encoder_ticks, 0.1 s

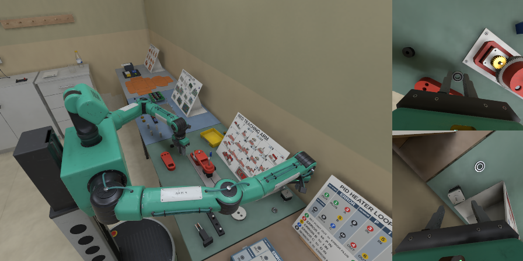R joints 86 23 -79 27 90 -85 -63, 836 -348 888, 7 18 -98, -92 40 0, 67. L joints 75 46 -82 121 79 -92 95, 479 177 848, 0 0 -100, 37 -93 0, 27. Torso joints 559. Base. Camera 183 -775 1713, 32 75 -58, 91 -42 -4
3025,2310,1144,2355,3077,1075,1328,67,2903,2575,1110,3423,2950,996,3134,27,559,0,0,2048

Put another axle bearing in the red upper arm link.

3024,2309,1144,2352,3077,1076,1327,67,2942,2532,1139,3392,2998,955,3163,1,558,0,0,2048
